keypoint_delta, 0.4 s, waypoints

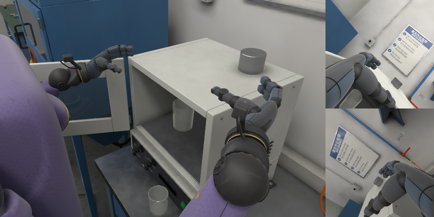R 149 248 446, -29 -11 95, 96 4 29, 83, tips 17 -11 104, 26 92 107, 7 92 107. L -123 327 777, 96 -4 -27, -26 22 -94, 83, tips 17 11 104, 26 -92 107, 7 -92 107. Camera 834, 0 55 84, 100 1 0

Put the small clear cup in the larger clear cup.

R500500500 L535581423467545473503555462
